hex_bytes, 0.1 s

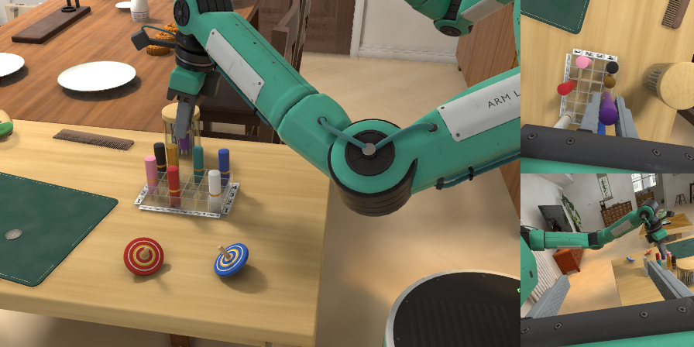R 176 243 1165, -22 7 -97, -97 13 22, 110. L -130 445 830, -22 98 2, 16 2 99, 20. Camera 564, 1 55 84, 100 -1 0

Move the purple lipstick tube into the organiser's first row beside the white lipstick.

7FE8027FC8008008000007A97657A4800800800E06
